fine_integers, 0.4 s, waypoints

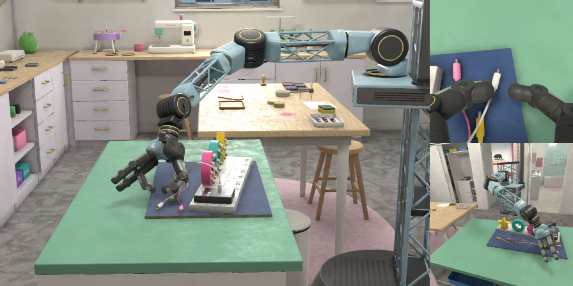R 731 708 855, 2 64 -77, 100 3 5, 17, tips 0 -21 158, 30 124 157, 0 19 160, -30 125 157. Camera 237 2385 1445, 18 -95 -25, -98 -19 -1
73075,70802,85470,-17874,-18737,-7005,1654,0,-2121,15762,3035,12449,15687,0,1863,15985,-3034,12493,15680

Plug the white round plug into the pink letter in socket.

72801,70824,84950,-17949,-18681,-7048,1686,0,-2168,15769,3034,12476,15662,0,1889,16000,-3034,12462,15643
